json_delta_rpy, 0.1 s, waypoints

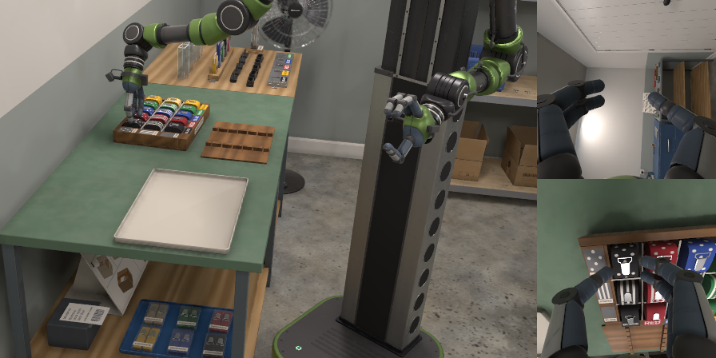R 330 -724 72, -2 -2 -100, -83 -55 2, 38, tips 0 -28 145, 12 28 147, -12 27 147. L 440 219 349, 99 -6 16, 17 11 -98, 55, tips 0 37 135, 12 -35 135, -12 -36 136. Base. Camera 1587 831 845, -70 -56 -44, -65 76 7

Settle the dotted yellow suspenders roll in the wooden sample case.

{"right": {"position": {"x": 0.3, "y": 0.3, "z": 22.6}, "rotation": {"roll": 0.1, "pitch": 0.0, "yaw": 0.0}, "thumb": {"thumb_x": 0.0, "thumb_y": 0.3, "thumb_z": -0.2}, "index": {"index_x": 0.0, "index_y": -0.2, "index_z": -0.1}, "middle": {"middle_x": 0.0, "middle_y": 0.1, "middle_z": -0.1}}, "left": {"position": {"x": -0.3, "y": -0.2, "z": 0.1}, "rotation": {"roll": 0.1, "pitch": 0.2, "yaw": -0.1}, "thumb": {"thumb_x": 0.0, "thumb_y": 0.0, "thumb_z": -0.4}, "index": {"index_x": 0.0, "index_y": -0.3, "index_z": 0.1}, "middle": {"middle_x": 0.0, "middle_y": -0.4, "middle_z": 0.0}}, "base": {"forward": 0.5, "left": 0.3, "turn_left": 0.0}}
